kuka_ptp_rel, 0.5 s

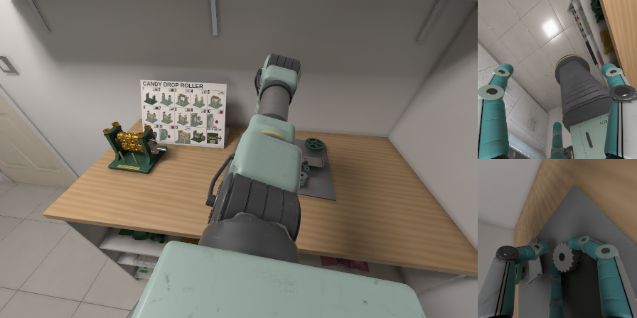R joints 16 104 -96 108 -129 86 157, -129 -639 33, -86 -19 -48, 47 10 -88, 39, tips 0 -23 144, 27 12 146, -27 12 146. L joints 129 10 -94 75 -99 128 -68, 452 10 433, 0 0 -100, 0 -100 0, 142, tips 0 82 147, 71 -41 147, -71 -41 147. Torso joints 401. Base. Head -80 42. Camera 38 -86 582, 13 -73 -67, -98 -18 0

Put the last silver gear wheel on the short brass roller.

R: PTP_REL {A1 -0.12, A2 1.88, A3 0.66, A4 1.45, A5 -0.02, A6 0.56, A7 -0.78}
R: GRIP(23.3)
L: PTP_REL {A1 0.00, A2 0.05, A3 0.01, A4 0.05, A5 0.00, A6 -0.01, A7 0.01}
